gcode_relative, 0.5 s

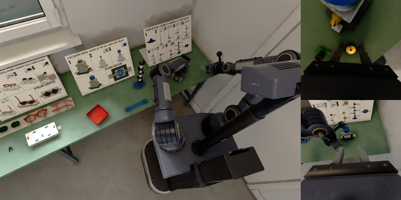R 470 -231 966, 65 14 -75, 21 -98 0, 41. L 548 -106 743, 0 0 -100, -71 -70 0, 50. Base. Camera -143 440 1949, 40 -21 -89, -26 -96 11

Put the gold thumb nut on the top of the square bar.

T2 G91 G1 X-0.5 Y0.3 Z-1.0 A0.0 B0.0 C0.0 S10.4
